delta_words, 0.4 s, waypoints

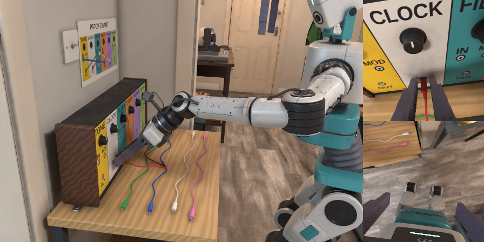R 319 72 1178, 0 100 0, 48 0 88, 128. L -166 427 801, -72 69 8, 12 1 99, 23. Camera 499, 1 35 94, 100 -4 0

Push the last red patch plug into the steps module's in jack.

R right 0 L right 30 up 19 away 27 cw 7
